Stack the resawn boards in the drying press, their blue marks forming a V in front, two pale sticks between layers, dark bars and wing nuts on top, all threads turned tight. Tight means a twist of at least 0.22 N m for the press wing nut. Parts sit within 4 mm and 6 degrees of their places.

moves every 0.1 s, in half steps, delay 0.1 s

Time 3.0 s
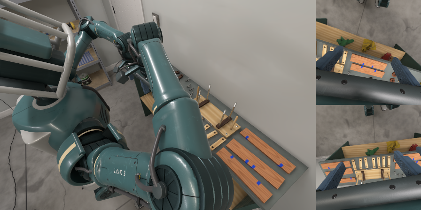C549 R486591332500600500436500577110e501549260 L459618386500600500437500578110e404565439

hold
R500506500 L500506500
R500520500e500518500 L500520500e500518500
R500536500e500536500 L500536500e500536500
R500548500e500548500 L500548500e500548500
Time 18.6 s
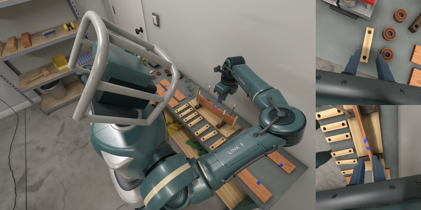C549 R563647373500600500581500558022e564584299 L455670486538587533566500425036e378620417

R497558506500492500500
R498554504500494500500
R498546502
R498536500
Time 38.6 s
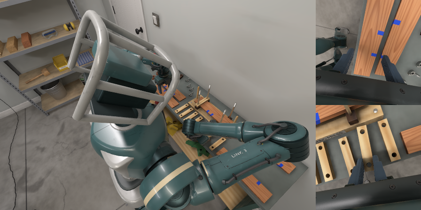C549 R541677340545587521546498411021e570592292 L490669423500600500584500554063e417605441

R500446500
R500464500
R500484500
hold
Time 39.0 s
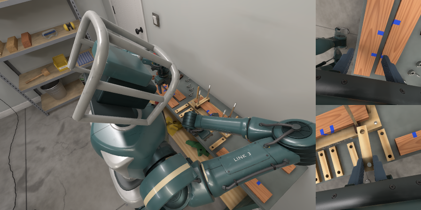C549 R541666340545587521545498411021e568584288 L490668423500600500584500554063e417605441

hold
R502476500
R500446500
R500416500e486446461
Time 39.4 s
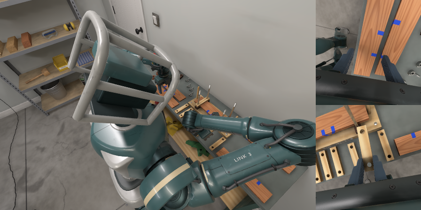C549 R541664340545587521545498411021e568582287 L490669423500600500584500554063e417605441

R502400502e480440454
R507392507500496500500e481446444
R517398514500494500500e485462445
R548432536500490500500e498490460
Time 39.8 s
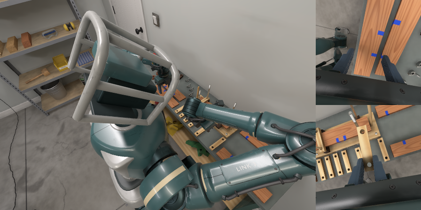C549 R541644341545587522546499411021e564571277 L490669423500600500584500554063e417605441

R578470557500488500500e510516481
R593492566500490500500e516526497
R588500562502492498500e515526507
R564518544e513524511
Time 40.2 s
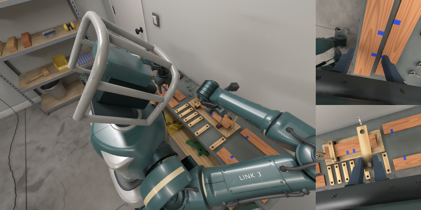C549 R555634350542587525553498415021e565572272 L490668423500600500584500554063e417605441

R539532526 L500500500
R517526512
R505510506500498500500
R500502500
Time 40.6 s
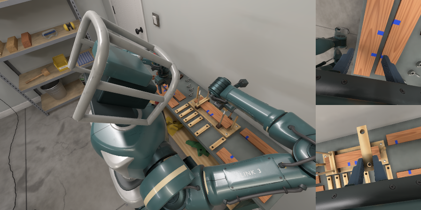C549 R565639357543587526554498416021e568576274 L490669423500600500584500554063e417605441

R500500498500500500500
hold
R498504500
R498508500
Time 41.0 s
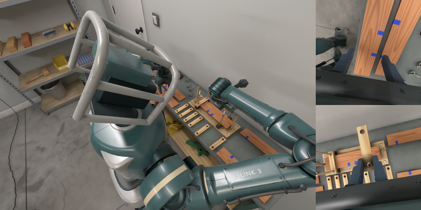C549 R565639357543587526555498416021e568576274 L490668423500600500584500554063e417605441

R498514498
R500516498
R500510500
hold
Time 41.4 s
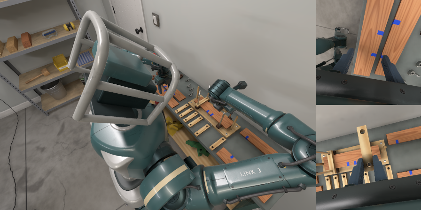C549 R565641356543587526555498416021e568578275 L490668423500600500584500554063e417605441

hold
R500524500
R500548500
R500564502
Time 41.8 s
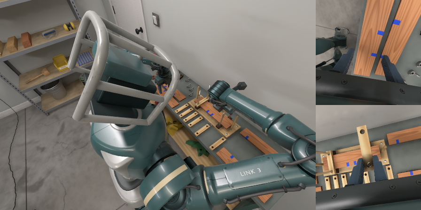C549 R565643357543587526555498416021e568579275 L490668423500600500584500554063e417605441

R500568502
R498572500e508532519
R498572500e508530517
R498570500
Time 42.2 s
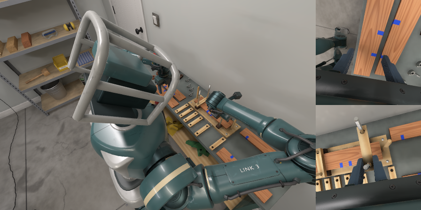C549 R565658357543587526555498416021e571585279 L490668423500600500584500554063e417605441

R500564500
R500546500
R500528500
R500512500
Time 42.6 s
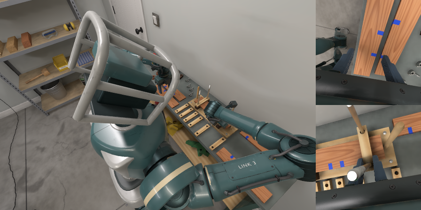C549 R565671357543587526555498416021e572593282 L490668423500600500584500554063e417605441

hold
hold
R500500500498500500513 L500518500
R500498498 L502536500
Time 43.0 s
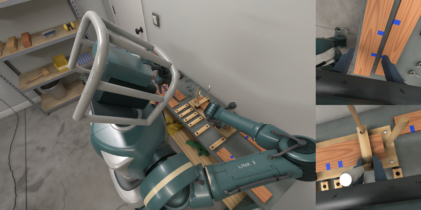C549 R565672357543586526555498416021e572594282 L490668423500600500584500554063e417605441

R494480497 L502550500500502498500e506506501
R489456493 L500552500e506506501
R483430488 L500546500e506506501
R480414480500498500500 L500536500
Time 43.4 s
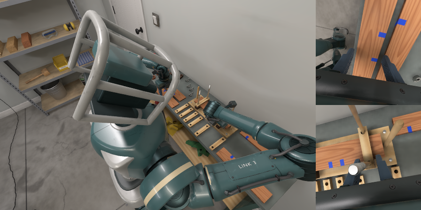C549 R564668356543587526555498416034e572591282 L491678423500600500585500553063e418607441

R486414463498496502500e489448447 L500524502
R499422444497494506500 L500516500500500500460
R513442424495490509500 L500508498500500500460
R524460409491488511500 L500502500500500500460
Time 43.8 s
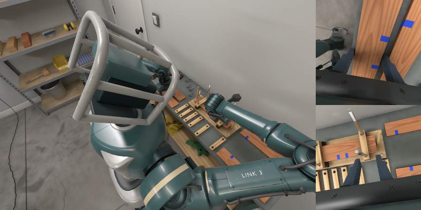C549 R561650349540588526557498418034e570581270 L491684424501600500585500553059e420608442

R531468403489486513500 L500502500500500500490
R531468405491486511500e474520374 L500502500500500500490
R531466405491486511500e465524385 L500502500500500500490
R531466407489486511500e464532399
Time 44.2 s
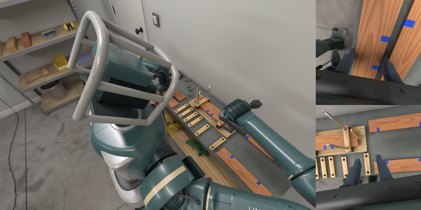C549 R566643329530592525565499424034e566584243 L491684423501600500585500553057e420608442

R531468407489486511500e461534411
R530470413489488509500 L500498500
R523476429491490507500 L500482500
R517482448494492505500 L500460500
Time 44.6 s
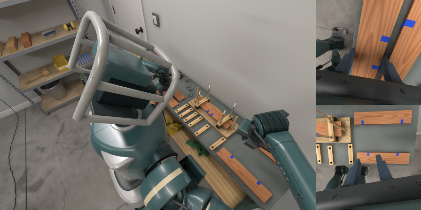C549 R571636309520596521572500431034e558591224 L490684423501600499585500553057e420608442

R509490471496496502500 L500440500
L500432500
L500438500
L500452500
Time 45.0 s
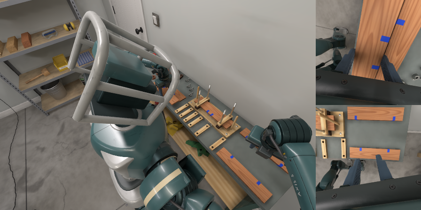C549 R573633302517597519575500434034e555594219 L490673423501600500585499553057e417606441

L500474500
L500492500
hold
hold
L508478495500508500500
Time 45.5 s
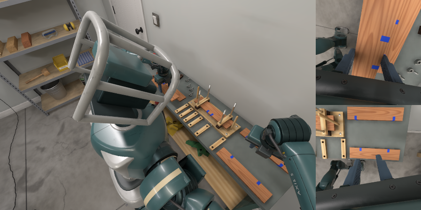C549 R573633303517597519575500434034e555594219 L490666423501600500585500553057e417605441

L517454490500522500500
R502500500 L534440481500544500500e537472507
L548438471500564500500e557462507
L555442467502574500500
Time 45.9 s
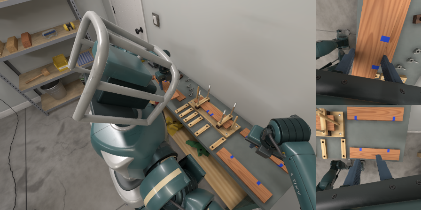C549 R573633303517597519575500434034e555594219 L494659421501600499592500538057e421602441

L559446464500576500500
L559452462500578500500
L559458464500578500500
L557462464500578500500
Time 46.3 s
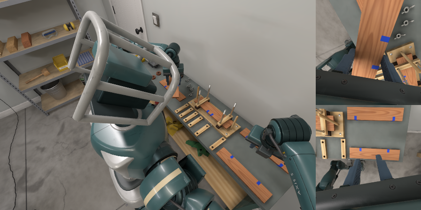C549 R573633303517597519575500434034e555593220 L506647414500600500599500484057e435595442

L557466464500578500500
L559470464500578500500
L559474464500578500500e569480481
L557478464500578498500
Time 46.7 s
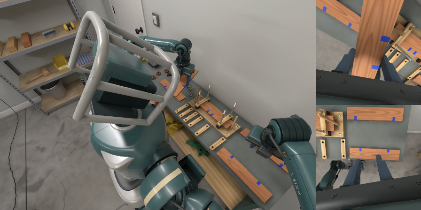C549 R573633303517597519575500434034e555593220 L518640406500600500574500433057e450591440

L557482464500578498500
L557488464500578500500
L559490466500578500500
L559494466500578500500
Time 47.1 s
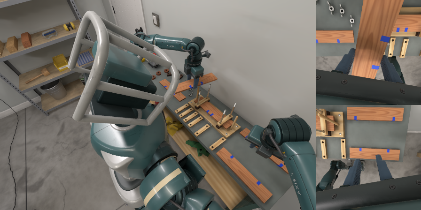C549 R573633303517597519575500434034e555593220 L530636398500600500526500403057e464589435

L557498464500578498500
L557504464500578498500
L559508464500578500500
L559512464500578500500
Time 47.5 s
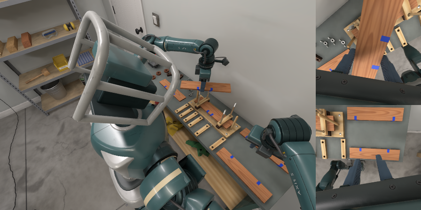C549 R573633303517597519575500434034e555593220 L542635390500600500469500405057e477590428

L557514464500578498500
L549514469500570498500
L540512476500556500500
L523508486500532500500
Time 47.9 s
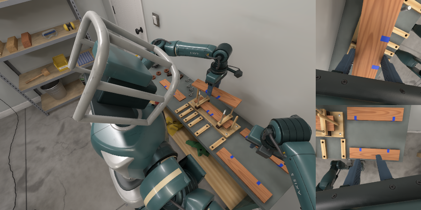C549 R573633303517597519575500434034e555593220 L554638382500600500424500435057e488593420

hold
hold
hold
L500508500
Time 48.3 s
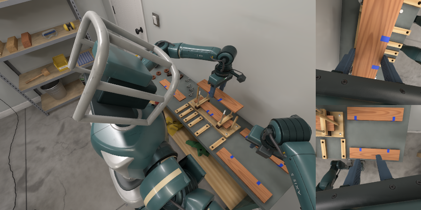C549 R573633303517597519575500434034e555593220 L556639381500600500416500446057e491594418

L500516500498500500500e494500505
L500530500e498508504
L500540500
L500558500
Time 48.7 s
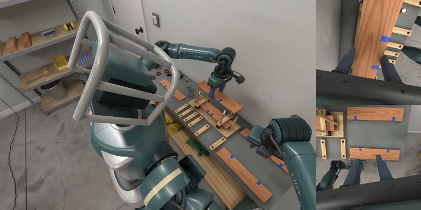C549 R573633303517597519575500434034e555593219 L556643381500600499416500446057e491594418

L500568500
L500574498
L500574500
L500566500
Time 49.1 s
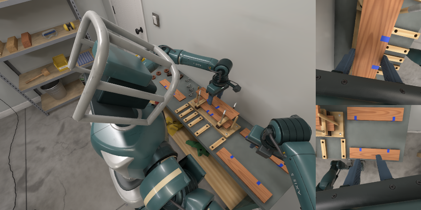C549 R573633303517597519575500434034e555593219 L556656380500600499416499446057e491601419

L498558500
L500540500
L500524500
L500510500
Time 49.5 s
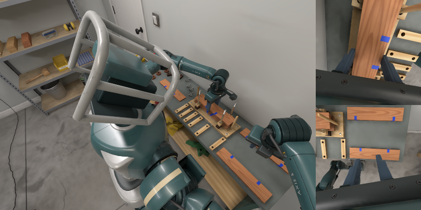C549 R573633303517597519575500434034e555593219 L556669381500600499416499446057e491608420

hold
hold
R486500517502502498500 L500500498500500500513
R471498537502504498500 L500496498
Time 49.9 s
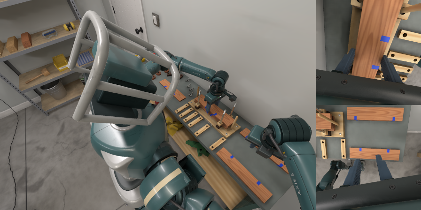C549 R573633303517597519575500434034e555593219 L556670381500600499416500446057e491608419

R455498558504506496500 L500478500
R444500572506508495500 L500452502
R437506578507510493500e527448578 L498424504
R435514580507510493500e525442590 L493404509
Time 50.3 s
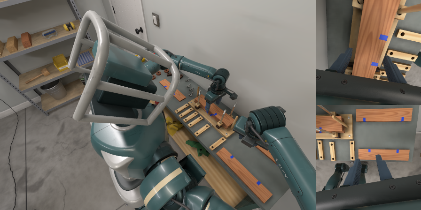C549 R565633314521596520572499431034e560587228 L556665380500600499416500446070e491606419

R435520582507508493500e522446602 L484398518
R435524582506508495500e519454613 L471404531
R437530580506508495500e511462621 L453426551
R439536578507508493500e504470626 L436448566
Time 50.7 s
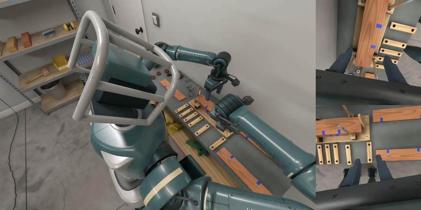C549 R552637331527594523567498426034e565576250 L553645384500600499416500446070e487596422

R441542576507508493500e494480631 L427474575
R441548574506508495500e487492634 L425494577
R442554572506508495500e480504632 L423512580
R444556570506508495500e472514629 L425524579
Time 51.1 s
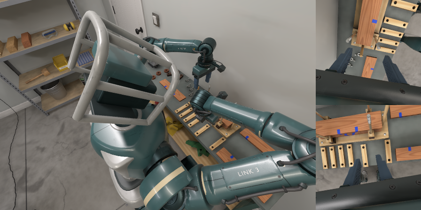C549 R540645347533591524562498422034e564571278 L539638399501600499416500446070e471594433

R446560567506508495500 L427534577
R450564565505508493500 L429542573
R453566561505506493500 L430550571
R455562554506504495500 L432554569
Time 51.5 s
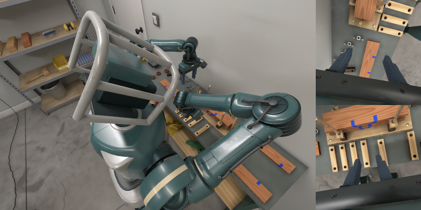C549 R530658362539588525557498418034e558576304 L524645416500600499416500446070e452599441

R464552544504504498500 L436558566
R475536531504504498500 L438562566
R488520517 L440566562e428516499
Re493500507 L445562555e439514496
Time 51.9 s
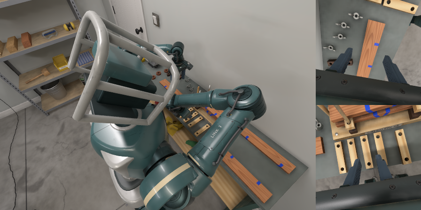C549 R522669372543586527555499416034e551584320 L510657431500600499416500446070e435606443

L458550544
L469538533
L484522518
L495506507
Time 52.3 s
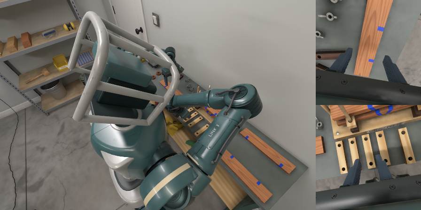C549 R522670373543586527555499416034e550584321 L501668441500600499416500446070e425608443

L500500500
hold
R500504500
R500522500
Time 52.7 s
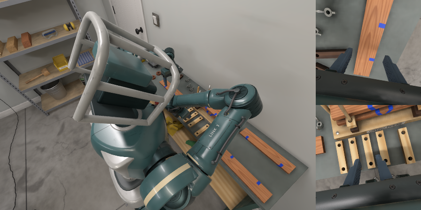C549 R522670373543586527555499416034e550584321 L500669442500600499416500446070e425609442

R502542498498500500500
R502550498
R500546500
R500534500
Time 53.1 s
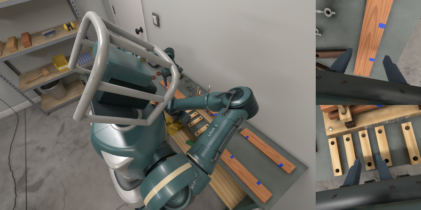C549 R522678372543586526555498416034e550589323 L501669442500600499416500446070e425609442

R500522500
R500512500
hold
R500500500
